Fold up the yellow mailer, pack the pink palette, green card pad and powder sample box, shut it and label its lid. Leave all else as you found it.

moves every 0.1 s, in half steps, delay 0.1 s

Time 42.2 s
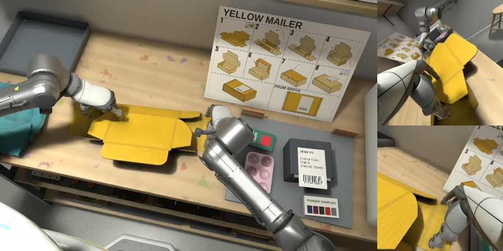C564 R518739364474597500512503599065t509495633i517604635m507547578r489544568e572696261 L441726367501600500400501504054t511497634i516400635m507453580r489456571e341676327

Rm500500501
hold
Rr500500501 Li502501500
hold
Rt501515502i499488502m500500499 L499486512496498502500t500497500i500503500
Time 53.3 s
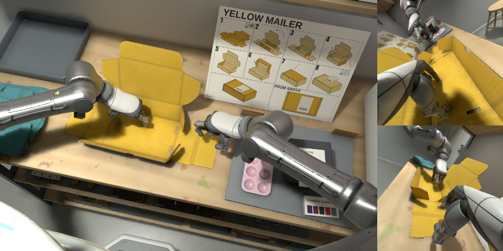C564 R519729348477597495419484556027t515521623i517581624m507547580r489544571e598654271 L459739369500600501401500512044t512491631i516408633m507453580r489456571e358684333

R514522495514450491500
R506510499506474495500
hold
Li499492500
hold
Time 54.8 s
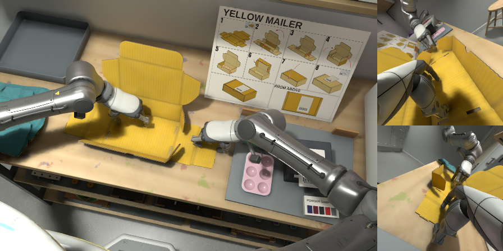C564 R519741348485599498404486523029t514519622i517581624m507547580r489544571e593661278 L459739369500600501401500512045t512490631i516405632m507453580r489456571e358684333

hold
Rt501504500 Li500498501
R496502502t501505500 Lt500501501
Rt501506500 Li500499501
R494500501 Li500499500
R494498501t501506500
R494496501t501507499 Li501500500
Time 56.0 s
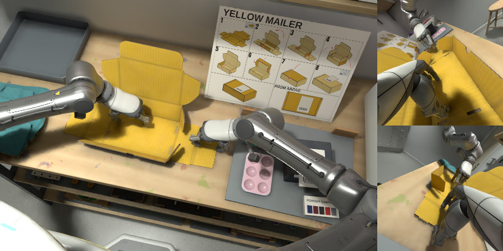C564 R519740348485599498404486523030t514518623i517581623m507547580r489544571e593660278 L459739369500600501401500511045t512491632i516406633m507453580r489456571e358684333

R493490502
R493490502t502511498 Li501502500
R492488501 Lt500500499
R490488503t502511498 Li500503500
R490490503t502511498
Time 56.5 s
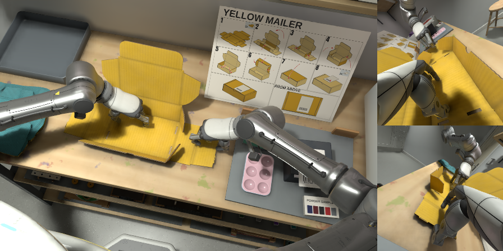C564 R519738348486599498404486523029t514518622i517581623m507547580r489544571e593659278 L459739369500600501401500511046t512491632i516406633m507453580r489456571e358684333

R489488502t502512498 Lt500499500
R488484503 Lt500498500
R483480502t502513498 Li501504501
R479478504
R475476506 Lt500497501i501505501
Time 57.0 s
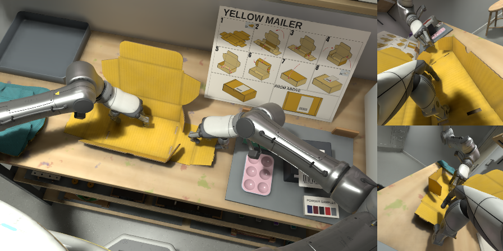C564 R517734348486599498404487523029t514519622i517581623m507547580r489544571e594657279 L459739369500600501401500512046t512492631i516406633m507453580r489456571e358684332

R471476506t502513498e497490518
R467478508t502513498
R465482506t502513498 Li501506500
R486488502501500506500t502512499
R527498490501500508500 Lt500497499
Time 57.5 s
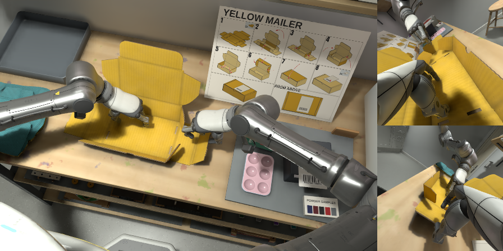C564 R512728350486599499404487523022t516526620i517581623m507547580r489544571e594654282 L459739369500600501401500512045t512491632i516406633m507453580r489456571e358684333

R556508485503500512500t500501501 Li501507500
R558520486506500515500t498491502 Li501508500
R540538490508500516500t498489502 Li501509500
R521556496511502516500 Lt500498499i501509500
R507550498510502513500 Li501510500
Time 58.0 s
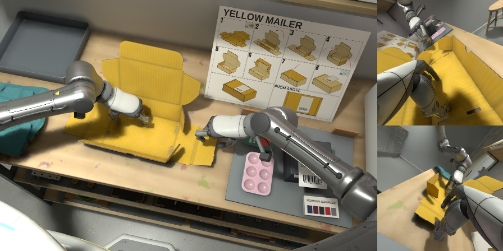C564 R522733347474597504406474522025t515523622i517581623m507547580r489544571e596660271 L459739369500600501401500511045t512490632i516406633m507453580r489456571e358684333

R501528498 Li501510501
hold
Li501510501
hold
Lt500498500i501510500
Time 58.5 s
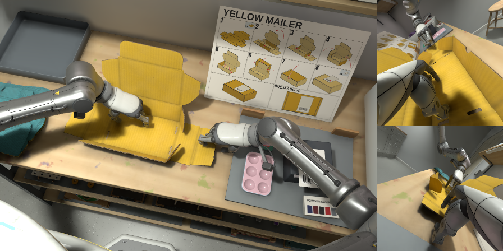C564 R523739347470595508407469522027t515521622i517581623m507547580r489544571e595663269 L459739369501600501401501512045t512491631i516407633m507453580r489456571e358684333

hold
R497498500
Li501510500
Lt500497500
Li501510500
Li501511500
R494498501
R485498504500500503500
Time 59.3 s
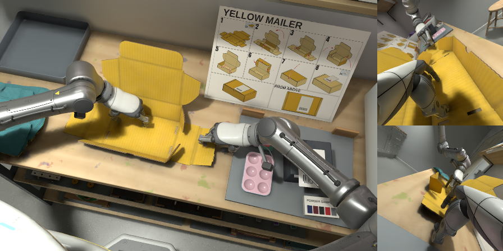C564 R523738347470595508407469522027t515521622i517581623m507547580r489544571e595663269 L459739369500600501401500512044t512490632i516407633m507453580r489456571e358684333

R474500505501500506500
R468500506501502506500e492510511
R467500508501502506500e492510511
R468498509502502507500e490514510
R467496508502500507500
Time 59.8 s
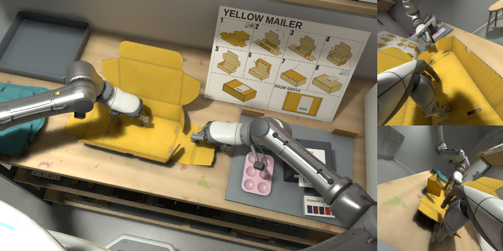C564 R515738349465593509409464522027t515521622i517581623m507547580r489544571e593666272 L459739369500600501401500512044t512490632i516408633m507453580r489456571e358684333

R471484506
R475470506500500500500
R482466504498500496500
R486470502498500493500
R482466504
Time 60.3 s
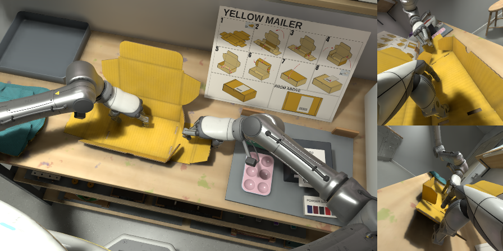C564 R510733350465593508409464522028t515520623i517581623m507547580r489544571e593664274 L459739369500600501401500512044t512490632i516408633m507453580r489456571e358684333

R476456505t500501499
R470452507
R464454508e501476526
R453456512500496500500 Lt500498499
R446458512500492500500t500502500
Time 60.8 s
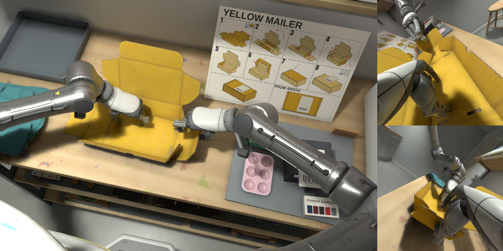C564 R503722352467594508409466522028t515519622i517581623m507547580r489544571e594658278 L459739369500600501401500512044t512490632i516408633m507453580r489456571e358684333

R438466513500490500500 Li502510499
R433474512500490500500
R429486514500490500500t501503500
R428498516500492500500
R432512514500492500500e458520549 Li500506501
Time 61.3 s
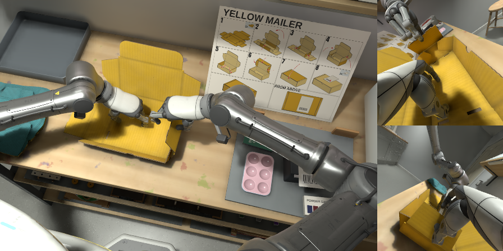C564 R485716356466594505407466514027t515521622i517581623m507547580r489544571e586659293 L459739369500600501401500512042t512490631i517411632m507453580r489456571e358684333

R442520511500492500500e462520541 Li500505501
R465516506502494501500
Li500504501
Lt500499501i500503501
hold
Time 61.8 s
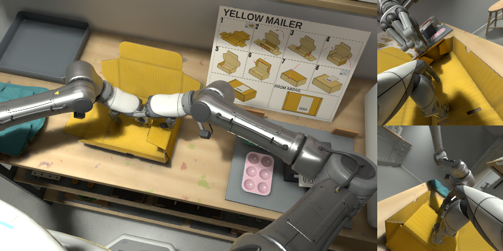C564 R477719357466594504407466510027t515521622i517581623m507547580r489544571e581662298 L459739369501600501401501512042t512490631i517411633m507453580r489456571e357684333

R501498498t500501500 Li500502501
R515484496499504494500 Li500501500
R532468494497510488500 Li500500501
R542458491496512485500 Li500499500
R542456491498512486500t500500501 Li500499500
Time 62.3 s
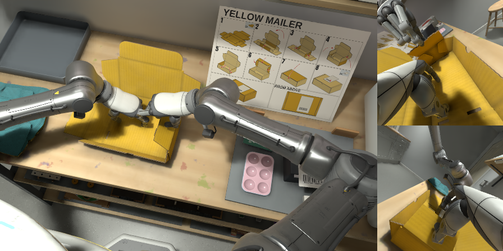C564 R483713356473596504405472515026t515522622i517581623m507547580r489544571e585656296 L459739369501600501401500512041t512489632i517411633m507453580r489456571e358684333

R540456493498512486500 Li500498500
R535458494496512485500t500499500 L497518498
R517460498496508485500 L497504498t500501500i500498501
R499462502498504486500 L496488499i500497501
R485464504498502486500 L495466496500502500500i500497501
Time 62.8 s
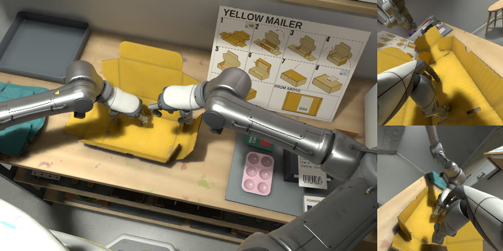C564 R491703355486599504404485524027t515521622i517581623m507547580r489544571e590646295 L458739369500600500401500512042t512490632i517409633m507453580r489456571e357684333

R476466502497500488500 L493446492500504500500
R481478498 L488428486500510500500i500500499
L482418481498514499500
R500500497 L468418483497506500500
L449430484494490498500
